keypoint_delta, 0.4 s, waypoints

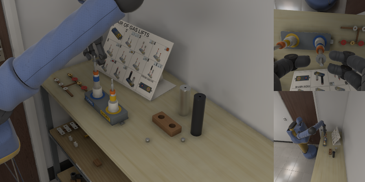R -191 881 1513, -1 100 0, -59 0 81, 36, tips 0 -30 158, 15 28 160, -15 29 160. Base. Camera 1114, 0 57 82, 100 0 0

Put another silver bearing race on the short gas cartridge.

R489462502494501508507501490t500505500i500493500m500493500 B500500500
